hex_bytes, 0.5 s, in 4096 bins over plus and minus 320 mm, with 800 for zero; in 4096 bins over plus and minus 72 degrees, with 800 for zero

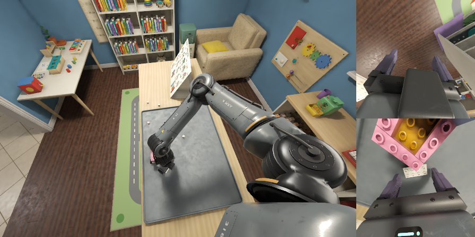R -62 793 175, 0 100 0, 55 0 83, 79. L -390 735 -542, 0 100 0, 58 0 82, 94. Base. Head -55 58. Camera 832, 0 85 53, 100 0 0

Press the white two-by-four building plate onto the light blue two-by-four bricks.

8018018777FD7FC804907800800800800800800000800800800800800
